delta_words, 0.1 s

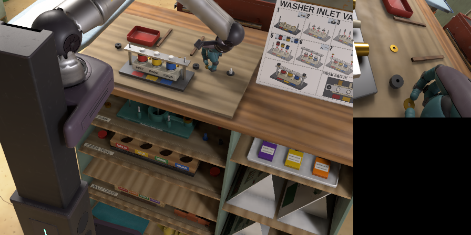R 145 947 1288, 0 100 0, -33 0 94, 7, tips 17 30 108, 19 58 109, 7 45 63, -10 43 56, -22 42 51. Base. Camera 1856, 2 68 73, 100 -3 0

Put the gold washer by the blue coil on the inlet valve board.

R right 4 down 18 ccw 3 close 7t500503497i501491495m500500500r500500500l500500500 B500500500
